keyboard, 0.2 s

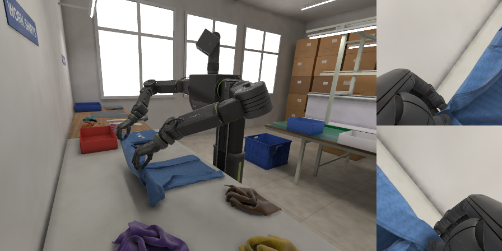R -361 334 987, -13 98 -12, -70 -18 -69, 1, tips 14 35 102, 17 49 105, 4 49 105, -11 45 103, -24 46 92. L -173 333 654, -17 98 -2, 98 17 13, 0, tips 13 -36 103, 18 -49 105, 3 -49 105, -11 -43 102, -23 -45 92. Base. Camera 514, 1 24 97, 100 -3 0

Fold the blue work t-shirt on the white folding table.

R> a15 f11 s8 k1 e1 j1 x1 L> a15 f11 s9 q2 j1
